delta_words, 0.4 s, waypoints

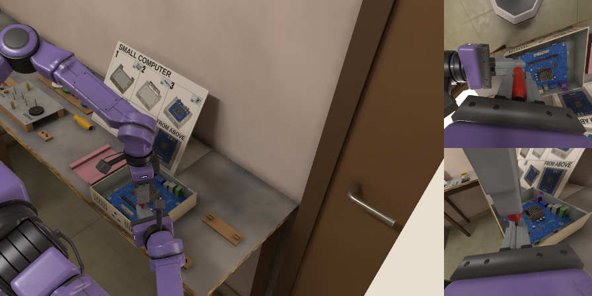R -141 885 742, -40 31 86, 91 1 42, 4. L -139 819 741, 1 100 -1, -34 2 94, 24. Base. Camera 974, 5 66 75, 100 -8 0

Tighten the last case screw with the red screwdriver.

R right 2 tipaway 0 open 2 L left 2 away 1 cw 1 tipleft 1 open 15 B500500500
